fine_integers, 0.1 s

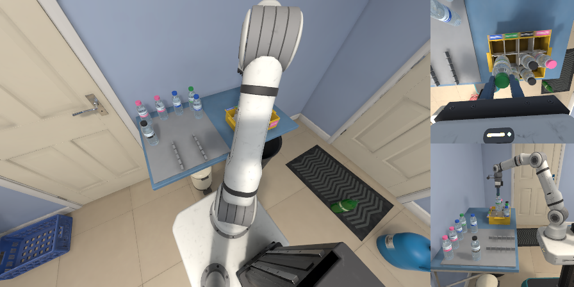R 482 -361 289, 1 0 -100, -6 -100 0, 31. Base. Camera -12 112 692, 52 -30 -80, -50 -86 0
48183,-36099,28858,-31378,952,-126,3050,0,0,0

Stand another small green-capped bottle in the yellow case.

47022,-39697,28935,-31422,962,-136,1845,-1,-1,1
